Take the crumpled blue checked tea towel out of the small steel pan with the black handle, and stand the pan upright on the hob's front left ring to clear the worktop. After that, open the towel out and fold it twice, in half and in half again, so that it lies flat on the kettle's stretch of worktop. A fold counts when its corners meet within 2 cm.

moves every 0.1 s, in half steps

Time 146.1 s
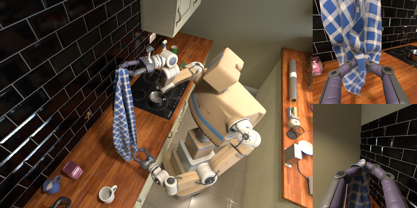C550 R470613384415490448448499585000t500496646i500506647e521679438 L477755365434506575575500566000t500499643i500483644e576736323

hold
hold
hold
hold
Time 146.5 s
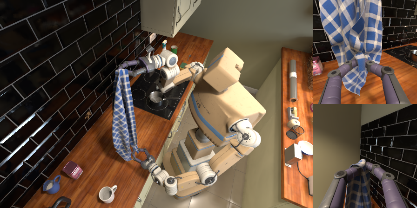C550 R470613384415490448448499585000t500496646i500506647e521679438 L477755365434506575575500566000t500499643i500483644e576736323

hold
hold
hold
hold
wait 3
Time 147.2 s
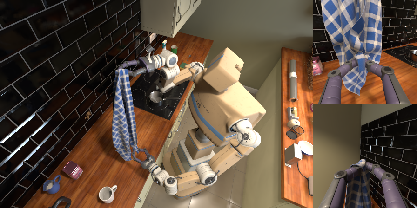C550 R470613384415490448448499585000t500496646i500506647e521679438 L477755365434506575575500566000t500499643i500483644e576736323

hold
hold
hold
hold
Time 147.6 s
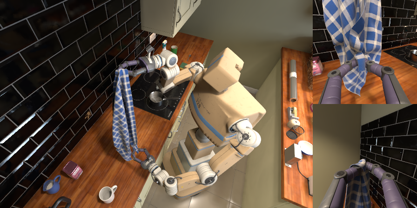C550 R470613384415490448448499585000t500496646i500506647e521679438 L477755365434506575575500566000t500499643i500483644e576736323

hold
hold
hold
hold
hold
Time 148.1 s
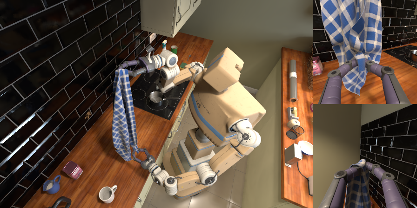C550 R470613384415490448448499585000t500496646i500506647e521679438 L477755365434506575575500566000t500499643i500483644e576736323

L505502505
L505506505
L507508505
L506510503
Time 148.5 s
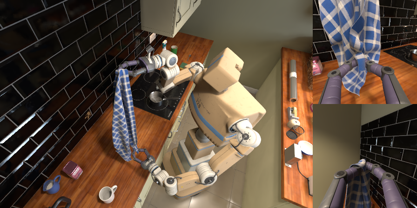C550 R469613384415490448448499585000t500496646i500506647e521679438 L478756366434506575575500566000t500499643i500483644e576736323

L504512503
L504514503
L507514505
L507514505
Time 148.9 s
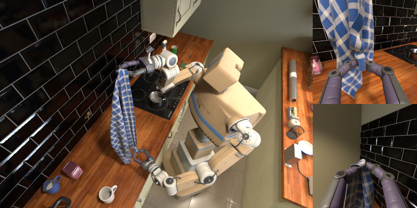C550 R469613384415490448448499585000t500496646i500506647e521679438 L477759366434505575575500566000t500499643i500483644e575735323

L506516503
R502498504500500500500 L504492503
hold
hold
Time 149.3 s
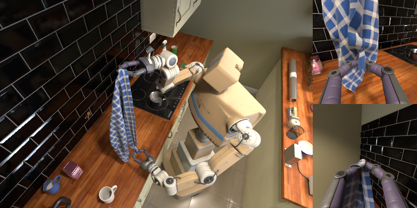C550 R469613384415490448448498585000t500496646i500506647e521679438 L477758366434506575575500566000t500499643i500483644e575735323

hold
hold
hold
hold
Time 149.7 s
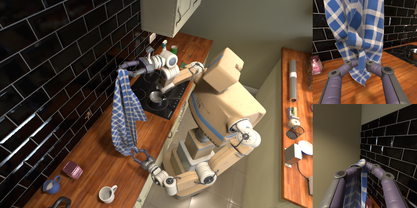C550 R469613384415491448448499585000t500496646i500506647e521679438 L477758366434506575575500566000t500499643i500483644e575735323

hold
hold
hold
hold
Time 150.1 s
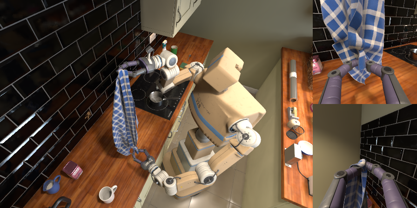C550 R469613384415491448448499585000t500496646i500506647e521679438 L477758366434506575575500566000t500499643i500483644e575735323

hold
hold
hold
hold
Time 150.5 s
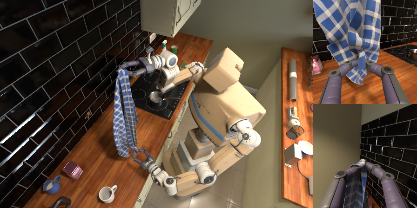C550 R469613384415491448448499585000t500496646i500506647e521679438 L477758366434506575575500566000t500499643i500483644e575735323

hold
hold
hold
hold
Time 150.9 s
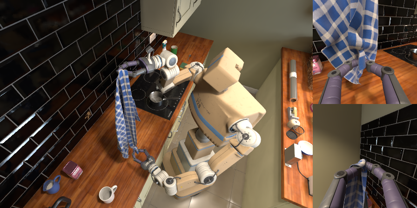C550 R469613384415491448448499585000t500496646i500506647e521679438 L477758366434506575575500566000t500499643i500483644e575735323

hold
hold
hold
hold
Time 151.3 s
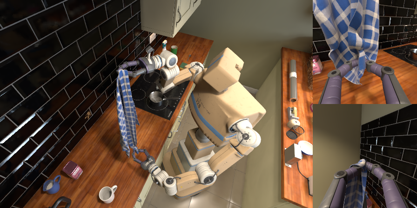C550 R469613384415491448448499585000t500496646i500506647e521679438 L477758366434506575575500566000t500499643i500483644e575735323

hold
hold
hold
hold
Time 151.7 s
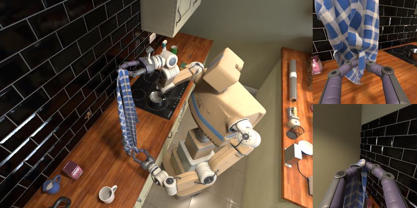C550 R469613384415491448448499585000t500496646i500506647e521679438 L477758366434506575575500566000t500499643i500483644e575735323

hold
hold
hold
hold
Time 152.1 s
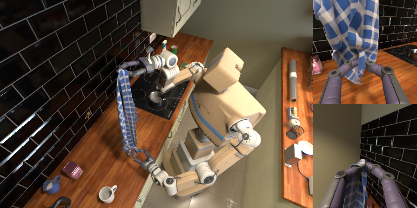C550 R469613384415491448448499585000t500496646i500506647e521679438 L477758366434506575575500566000t500499643i500483644e575735323

hold
hold
hold
hold
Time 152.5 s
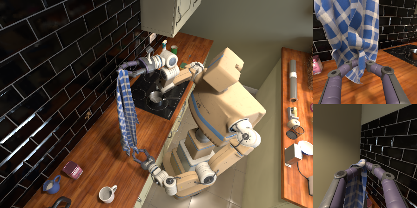C550 R469613384415491448448499585000t500496646i500506647e521679438 L477758366434506575575500566000t500499643i500483644e575735323

hold
hold
hold
hold
hold
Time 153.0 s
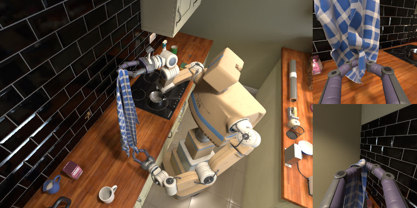C550 R469613384415491448448499585000t500496646i500506647e521679438 L477758366434506575575500566000t500499643i500483644e575735323

hold
hold
hold
hold
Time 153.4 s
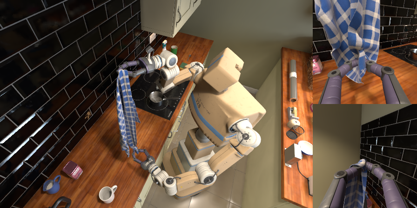C550 R469613384415491448448499585000t500496646i500506647e521679438 L477758366434506575575500566000t500499643i500483644e575735323

hold
L507520505
L507538505
L506532503
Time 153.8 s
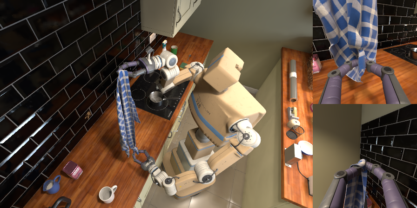C550 R469614384415491448448498585000t500496646i500506647e521680438 L477762366434505575575500566000t500499643i500483644e573734324

hold
L508508503498500496500
hold
hold
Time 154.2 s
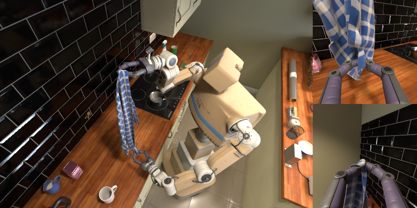C550 R469614384415491448448498585000t500496646i500506647e521680438 L477763366434506575575501566000t500499643i500483644e572733324

hold
hold
hold
R505492505
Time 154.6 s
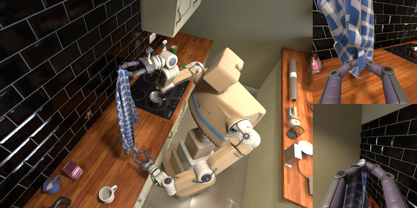C550 R469614384415491448448498585000t500496646i500506647e521680438 L477763366434506575575501566000t500499643i500483644e572733324

hold
hold
R503492506
hold
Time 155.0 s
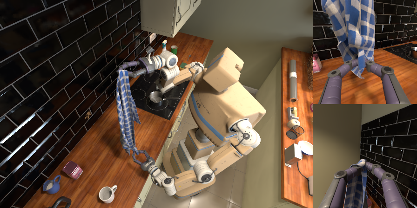C550 R469614384415491448448498585000t500496646i500506647e521680438 L477763366434506575575501566000t500499643i500483644e572733324

hold
hold
hold
hold
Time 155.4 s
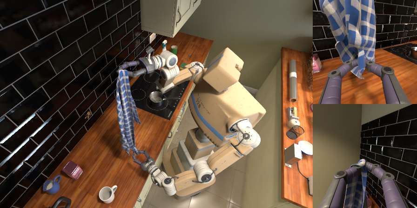C550 R469614384415491448448498585000t500496646i500506647e521680438 L477763366434506575575501566000t500499643i500483644e572733324

hold
hold
hold
hold
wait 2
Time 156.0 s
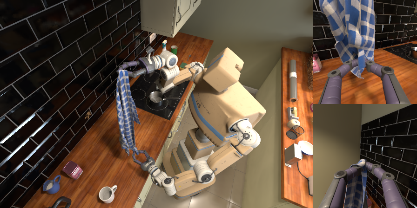C550 R469614384415491448448498585000t500496646i500506647e521680438 L477763366434506575575501566000t500499643i500483644e572733324

hold
hold
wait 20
L508510503
L509534505
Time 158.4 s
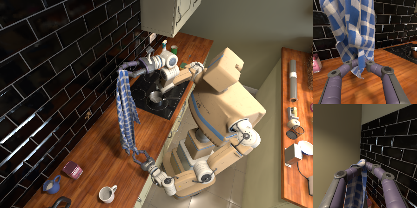C550 R469614384415491448448498585000t500496646i500506647e521680438 L477763366434506575575501566000t500499643i500483644e572732324

L509556505
L510548501
hold
hold
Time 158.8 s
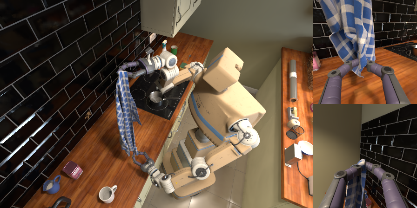C550 R469615384415492448448497585000t500496646i500506647e521680438 L477768366435504576576501565000t500499644i500483644e567728328

hold
L514516500
hold
hold
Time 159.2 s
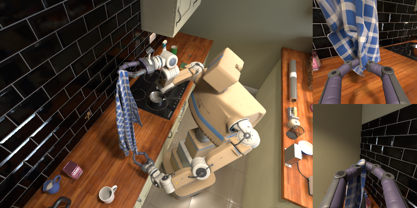C550 R470614384415491448448497585000t500496646i500506647e521680438 L477769366435505576576501565000t500499644i500483644e567728328

hold
hold
hold
hold
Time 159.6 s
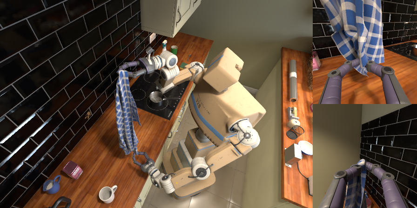C550 R469614384415491448448497585000t500496646i500506647e521680438 L477769366435505576576501565000t500499644i500483644e567728328

hold
hold
hold
hold
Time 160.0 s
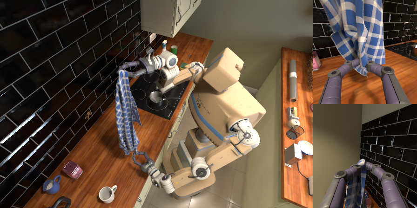C550 R469614384415491448448497585000t500496646i500506647e521680438 L477769366435505576576501565000t500499644i500483644e567728328

hold
hold
hold
hold
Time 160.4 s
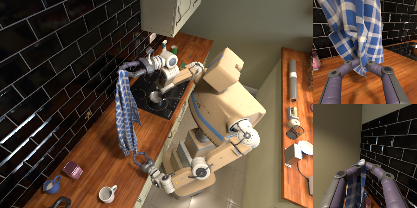C550 R469614384415491448448497585000t500496646i500506647e521680438 L477769366435505576576501565000t500499644i500483644e567728328

hold
hold
hold
hold
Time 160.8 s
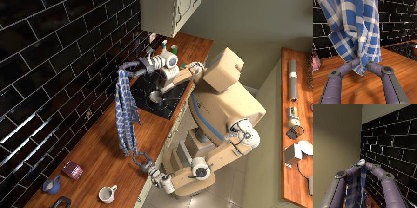C550 R469614384415491448448497585000t500496646i500506647e521680438 L477769366435505576576501565000t500499644i500483644e567728328

hold
hold
hold
hold
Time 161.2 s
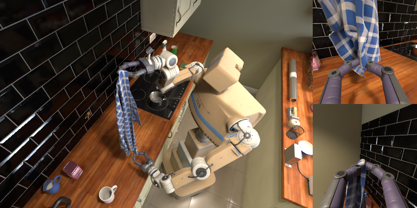C550 R469614384415491448448497585000t500496646i500506647e521680438 L477769366435505576576501565000t500499644i500483644e567728328

hold
hold
L512500502
L510484503499498494500
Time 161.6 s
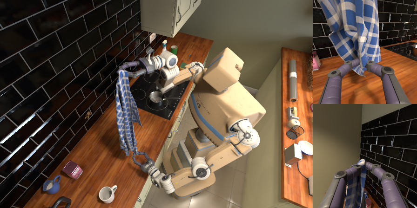C550 R469614384415491448448497585000t500496646i500506647e521680438 L477768366434505575576501566000t500499644i500483644e567728327

L510474503
L513470504
L513468504
L511468505
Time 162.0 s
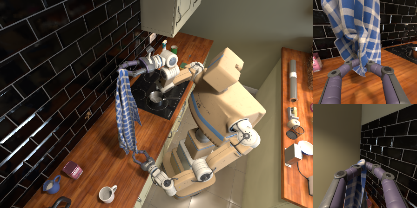C550 R470613384415490448448498585000t500496646i500506647e521679438 L477762365434506575575500566000t500499644i500483644e571732326

L509476505
hold
hold
hold
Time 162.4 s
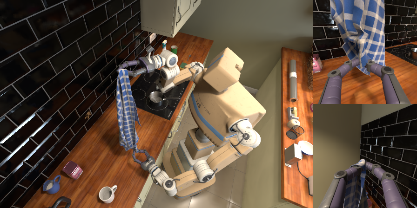C550 R470613384415490448448499585000t500496646i500506647e521679438 L477760365434507575575500566000t500499644i500483644e573734326

hold
hold
hold
hold
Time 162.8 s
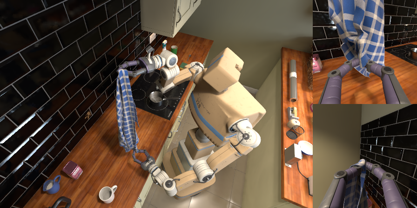C550 R470613384415491448448499585000t500496646i500506647e521679438 L477760365434507575575500566000t500499644i500483644e573734326

hold
hold
hold
hold
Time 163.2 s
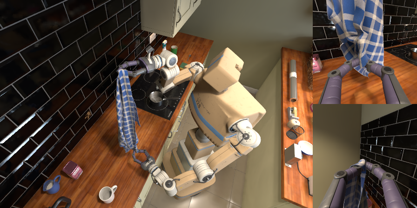C550 R469613384415491448448499585000t500496646i500506647e521679438 L477760365434507575575500566000t500499644i500483644e573734326

hold
hold
hold
hold
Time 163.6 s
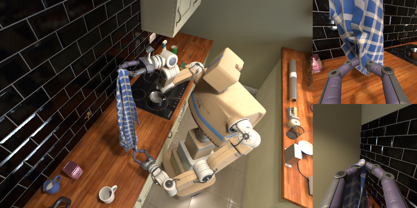C550 R469613384415491448448499585000t500496646i500506647e521679438 L477760366434507575575500566000t500499644i500483644e573734326

hold
hold
hold
hold
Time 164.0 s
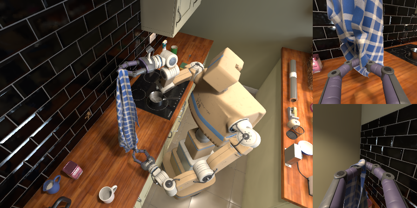C550 R469613384415491448448499585000t500496646i500506647e521679438 L477760366434507575575500566000t500499644i500483644e573734326

hold
hold
hold
hold
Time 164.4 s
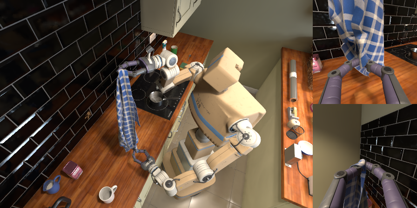C550 R469613384415491448448499585000t500496646i500506647e521679438 L477760365434507575575500566000t500499644i500483644e573734326

hold
hold
L505520507
L505544507
L504558500
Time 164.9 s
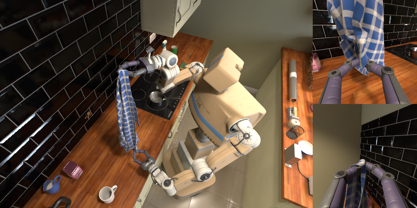C550 R470614384415491448448499585000t500496646i500506647e521679438 L477764367434506575575499566000t500499644i500483644e568729327

L505556495
L510542501
L512524502
L512514502498498496500
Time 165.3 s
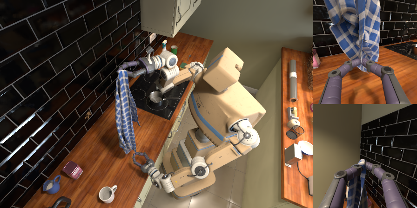C550 R469614384415491448448498585000t500496646i500506647e521680438 L477771366434505575575500566000t500499644i500484644e567728329

L510506503
hold
hold
hold
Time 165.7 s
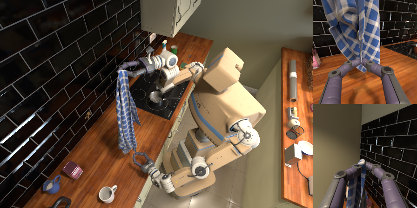C550 R469614384415491448448498585000t500496646i500506647e521680438 L477771366434506575575501566000t500499644i500484644e567729329

hold
hold
hold
hold
